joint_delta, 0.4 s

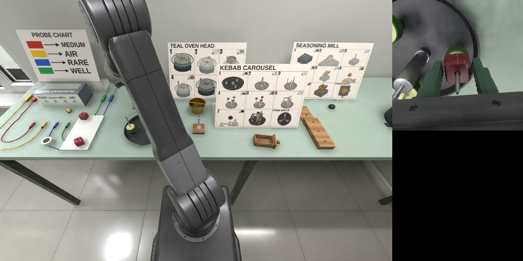R joints -36 41 83 0 56 -52, 517 250 936, 0 0 -100, 100 -4 0, 41. Torso joints 469. Base. Head 0 50. Camera -91 1 1506, 64 0 -77, 0 -100 0

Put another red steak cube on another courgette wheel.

R498471484500545502500 B500500500
